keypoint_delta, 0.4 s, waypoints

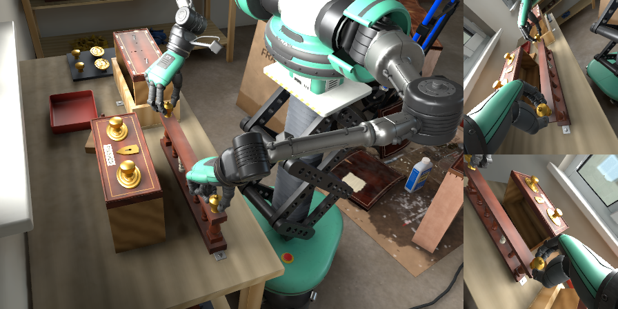R -132 631 916, 0 100 0, -65 0 -76, 21, tips 16 28 124, 24 65 125, 6 63 125, -10 40 58, -21 40 53. L 2 632 593, 1 100 -1, 64 -1 -77, 21, tips 13 -25 124, 23 -62 126, 5 -61 125, -10 -40 59, -21 -40 53. Camera 773, 4 65 76, 100 -6 0

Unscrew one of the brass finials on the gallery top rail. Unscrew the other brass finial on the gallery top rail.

R502499500475501494525500504t502519494i498489497m500491497r499503498l500501499 L505499499496501527497500476t506481495i498511496m500510496r500499498l500499498
